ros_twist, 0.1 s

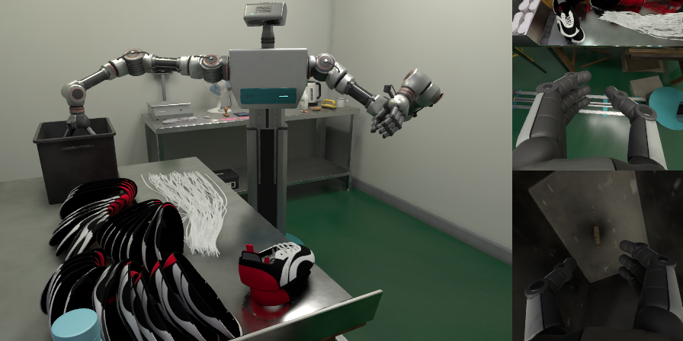R 283 -833 181, 4 -1 -100, 8 -100 1, 65, tips 0 -42 145, 23 41 147, 0 41 147, -23 41 147. L 602 375 318, 39 -64 -66, -90 -43 -12, 22, tips 0 21 145, 23 -19 146, 0 -19 147, -23 -19 146. Base. Camera 1922 -58 611, -95 0 -32, 0 100 -1

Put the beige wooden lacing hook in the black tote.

right_twist: {linear: {x: -0.006, y: -0.002, z: 0.239}, angular: {x: 0.00, y: 0.00, z: 0.00}}
right_gripper: {position: 0.066}
right_thumb: {thumb_x: 0.000, thumb_y: 0.000, thumb_z: 0.000}
right_index: {index_x: 0.000, index_y: 0.000, index_z: 0.000}
right_middle: {middle_x: 0.000, middle_y: 0.000, middle_z: 0.000}
right_ring: {ring_x: 0.000, ring_y: 0.000, ring_z: 0.000}
left_twist: {linear: {x: 0.000, y: 0.000, z: 0.000}, angular: {x: 0.00, y: 0.00, z: 0.00}}
left_gripper: {position: 0.021}
left_thumb: {thumb_x: 0.000, thumb_y: 0.000, thumb_z: 0.000}
left_index: {index_x: 0.000, index_y: 0.000, index_z: 0.000}
left_middle: {middle_x: 0.000, middle_y: 0.000, middle_z: 0.000}
left_ring: {ring_x: 0.000, ring_y: 0.000, ring_z: 0.000}
cmd_vel: {linear: {x: 0.000, y: 0.000}, angular: {z: 0.00}}
